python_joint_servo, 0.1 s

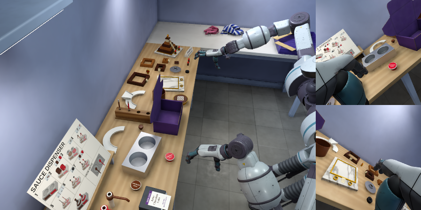R joints 42 110 -41 109 43 -19 65, 622 -687 191, 26 -11 -96, 94 -17 28, 119, tips 21 -44 130, 30 160 131, 6 161 132. L joints 49 53 -6 134 51 -92 30, 603 300 227, 9 -1 -100, -98 17 -9, 119, tips 21 14 152, 30 -130 154, 6 -130 154. Torso joints 450. Base. Camera 684 1038 1234, 15 -74 -66, -98 -19 -1
right.servo_j([0.732, 1.920, -0.716, 1.901, 0.759, -0.326, 1.135])
right.gripper.move(0.119)
right.move_thumb(0.021, -0.044, 0.130)
right.move_index(0.030, 0.160, 0.131)
right.move_middle(0.006, 0.161, 0.132)
left.servo_j([0.850, 0.920, -0.103, 2.342, 0.893, -1.610, 0.525])
left.gripper.move(0.119)
left.move_thumb(0.021, 0.014, 0.152)
left.move_index(0.030, -0.130, 0.154)
left.move_middle(0.006, -0.130, 0.154)
torso.move(0.450)
base.move(0.000, 0.000, 0.000)

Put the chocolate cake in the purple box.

right.servo_j([0.827, 1.814, -0.731, 1.877, 0.849, -0.427, 0.976])
left.servo_j([0.849, 0.920, -0.104, 2.342, 0.891, -1.610, 0.524])
